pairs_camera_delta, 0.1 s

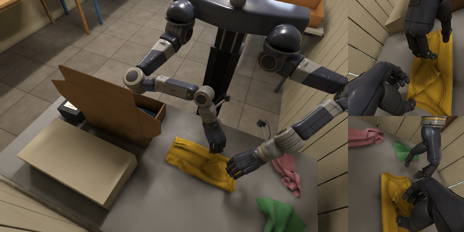R 176 120 846, -4 58 81, 49 72 -49, 36, tips 15 21 124, 21 72 125, 4 72 125, -13 73 122, -27 75 110. L 255 209 786, -3 58 81, 97 -17 16, 36, tips 15 -21 124, 21 -72 125, 4 -73 125, -12 -73 122, -27 -75 109. Base. Camera 1642, 4 -59 -81

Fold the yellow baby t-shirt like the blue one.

R: position x=+24 y=+13 z=-3 rotation rx=+0.0 ry=-4.7 rz=-7.1 grip=+1 thumb thumb_x=+0 thumb_y=+0 thumb_z=+0 index index_x=+0 index_y=+0 index_z=+0 middle middle_x=+0 middle_y=+0 middle_z=+0 ring ring_x=+0 ring_y=+0 ring_z=+0 little little_x=+0 little_y=+0 little_z=+0 | L: position x=-4 y=+11 z=-3 rotation rx=-0.2 ry=+5.2 rz=+7.4 grip=-1 thumb thumb_x=+0 thumb_y=+0 thumb_z=+0 index index_x=+0 index_y=+0 index_z=+0 middle middle_x=+0 middle_y=+0 middle_z=+0 ring ring_x=+0 ring_y=+0 ring_z=+0 little little_x=+0 little_y=+0 little_z=+0
